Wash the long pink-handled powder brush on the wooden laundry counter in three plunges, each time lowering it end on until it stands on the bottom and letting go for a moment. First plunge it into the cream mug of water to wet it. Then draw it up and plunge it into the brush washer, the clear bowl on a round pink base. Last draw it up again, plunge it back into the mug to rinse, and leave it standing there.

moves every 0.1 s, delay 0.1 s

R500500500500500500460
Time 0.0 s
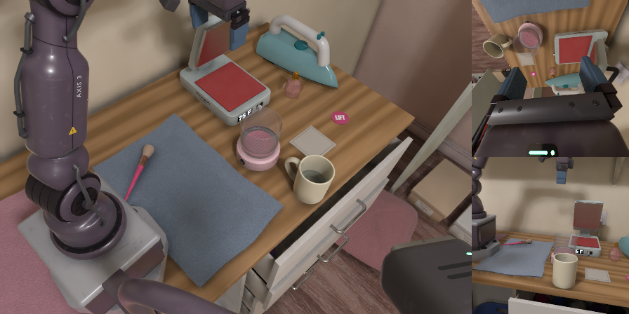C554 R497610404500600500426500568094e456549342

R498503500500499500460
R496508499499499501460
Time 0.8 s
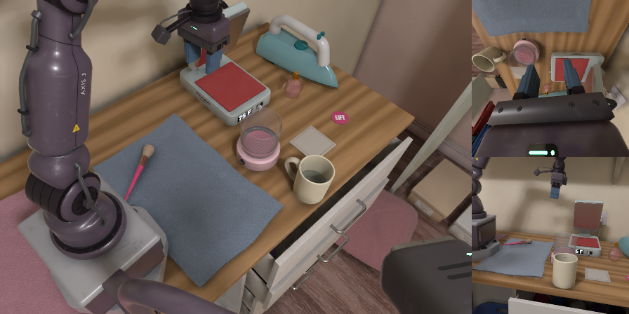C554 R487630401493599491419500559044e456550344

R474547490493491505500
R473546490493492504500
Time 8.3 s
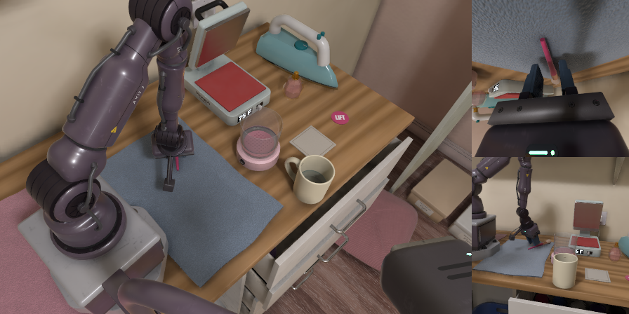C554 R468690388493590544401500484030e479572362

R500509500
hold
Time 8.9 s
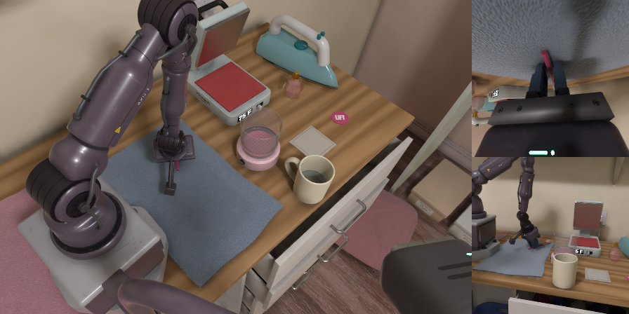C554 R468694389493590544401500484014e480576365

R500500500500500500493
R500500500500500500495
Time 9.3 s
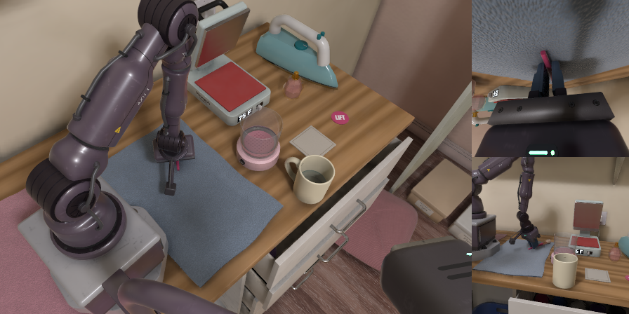C554 R468694389493590544401500484009e480576365

hold
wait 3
R501496498
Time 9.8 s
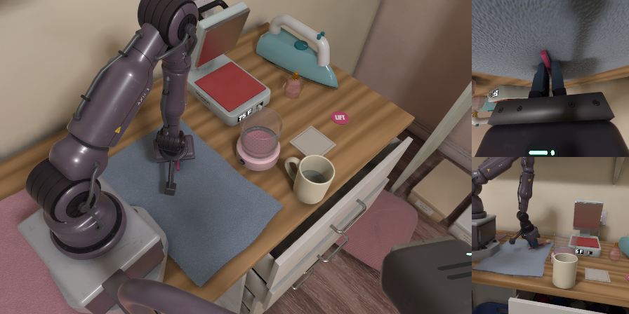C554 R468694389493590544401500484009e480576365

R503491495499500500500
R505483490496500500500
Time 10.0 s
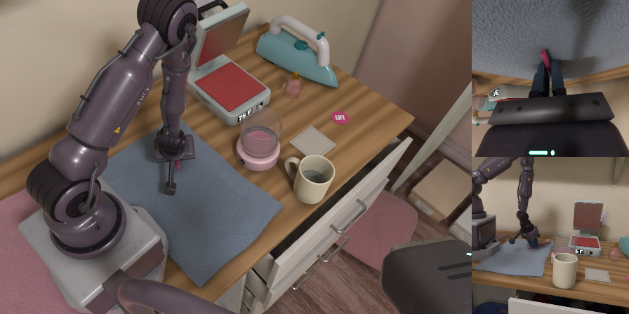C554 R469692388493590543401500484009e480574363

R507476485492500499500
R510473481485500498500
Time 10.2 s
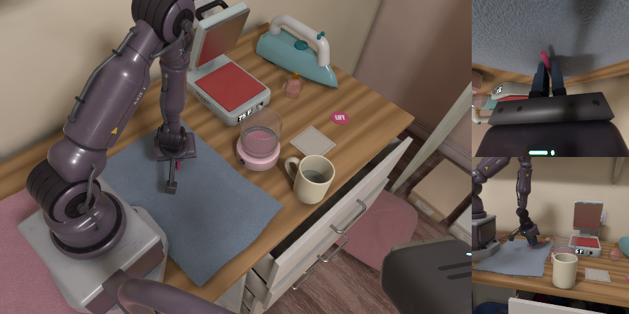C554 R470688385493592540401500484009e479571361

R512472479478500497500
R514471478474500496500
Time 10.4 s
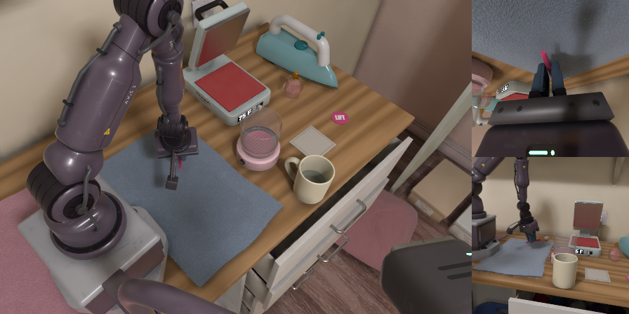C554 R473681380496597523401500484009e474560351

R514471479472500496500
R515472479472499495500
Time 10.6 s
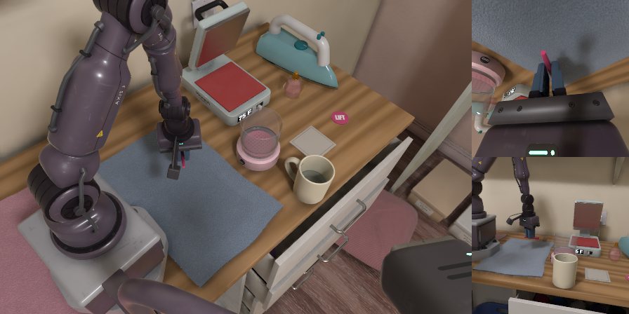C554 R476676376499600508401500484009e473558348

R515473480472496495500
R516474481473493495500
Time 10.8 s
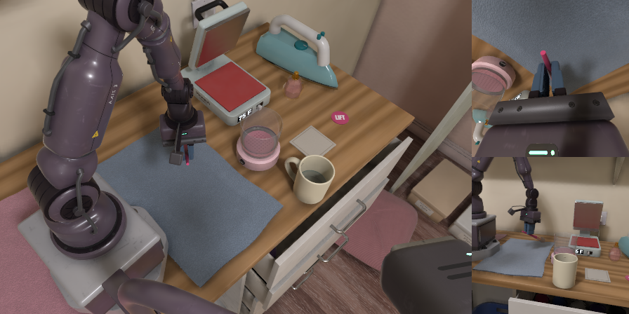C554 R479670372503599487402501482009e470555345

R518474483474490495500
R519475484475488494500
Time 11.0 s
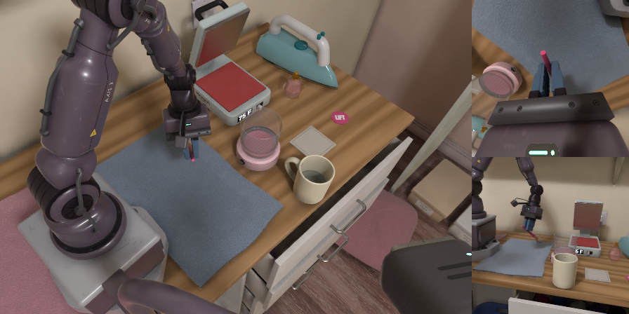C554 R484663367510593464403500474009e467554346

R520476485476486492500
R522477486477485491500
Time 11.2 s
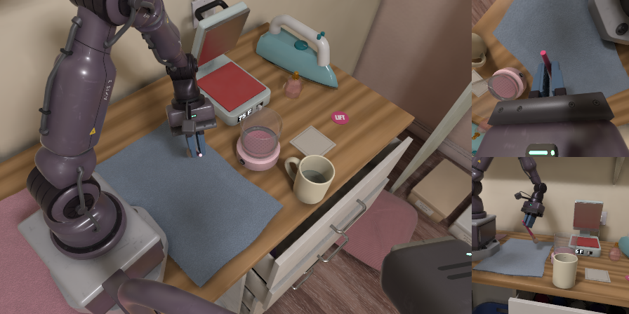C554 R487659365516587453406500467009e467554346

R523477487478485490500
R526476489479485489500
